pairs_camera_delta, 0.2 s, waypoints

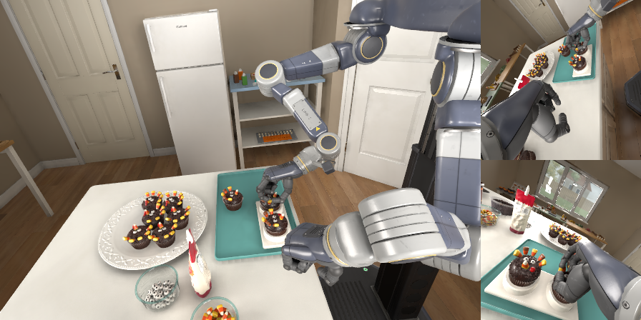R 81 125 766, -30 91 27, -95 -27 -15, 1, tips 18 34 106, 19 56 108, 6 44 67, -10 41 60, -22 40 55. L 130 201 475, 9 85 52, 62 36 -70, 9, tips 18 -30 106, 18 -65 108, 7 -43 74, -10 -40 66, -22 -39 59. Base. Camera 575, -10 -85 -52

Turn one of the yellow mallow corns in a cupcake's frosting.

R: position x=+0 y=+1 z=+0 rotation rx=+3.0 ry=+1.1 rz=-0.5 grip=-1 thumb thumb_x=-1 thumb_y=+2 thumb_z=-1 index index_x=+0 index_y=-2 index_z=-1 middle middle_x=+0 middle_y=+0 middle_z=+0 ring ring_x=+0 ring_y=+0 ring_z=+0 little little_x=+0 little_y=+0 little_z=+0 | L: position x=+0 y=+0 z=+0 grip=+1 thumb thumb_x=+0 thumb_y=+0 thumb_z=+0 index index_x=+0 index_y=+0 index_z=+0 middle middle_x=+0 middle_y=+0 middle_z=+0 ring ring_x=+0 ring_y=+0 ring_z=+0 little little_x=+1 little_y=+0 little_z=+0 | base forward=+0 left=+0 turn_left=+0.0
